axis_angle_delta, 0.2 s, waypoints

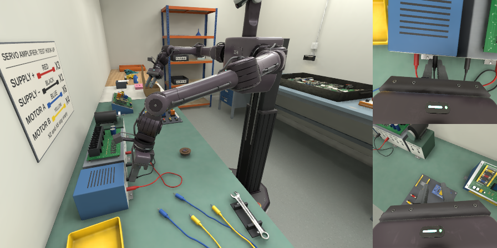R 551 -324 227, 55 39 -74, 58 -82 0, 32. L 698 357 61, 37 1 -93, 2 -100 0, 12. Base. Camera 663 891 505, -27 -86 -43, -96 29 0

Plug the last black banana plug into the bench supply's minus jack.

right position: 0.3 0.0 -0.2; rotation: -0.34 0.94 0.04 0.2
left position: 1.0 -0.1 0.1; rotation: 0.03 -0.91 -0.42 1.0; gripper: 0.0
base: 0.0 0.0 0.0
